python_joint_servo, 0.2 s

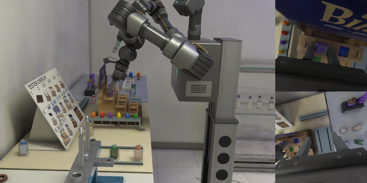R joints 150 44 -115 129 -75 20 -7, 457 -290 333, 42 0 -91, 0 -100 0, 62. L joints 123 -7 -108 116 -69 -2 32, 461 -15 157, 42 0 -91, -1 -100 0, 33. Torso joints 713. Base. Camera 317 1530 529, 0 -97 -24, -100 -1 2
right.servo_j([2.626, 0.764, -2.000, 2.255, -1.310, 0.353, -0.131])
right.gripper.move(0.062)
left.servo_j([2.138, -0.124, -1.893, 2.032, -1.208, -0.035, 0.553])
left.gripper.move(0.033)
torso.move(0.713)
base.move(0.000, 0.000, 0.000)

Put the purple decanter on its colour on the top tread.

left.gripper.move(0.045)
